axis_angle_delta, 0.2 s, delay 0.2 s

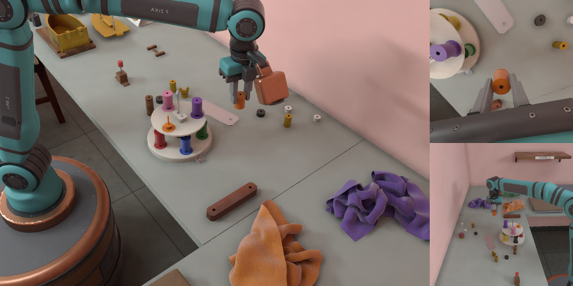R 599 -434 171, 0 0 -100, 99 -17 1, 29. Base. Camera 28 -1089 817, 44 58 -69, 82 -58 3

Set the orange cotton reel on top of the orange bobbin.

position: -12.4 5.5 2.6; rotation: 0.23 0.97 0.03 0.4; gripper: 1.9
base: 0.0 0.0 0.0
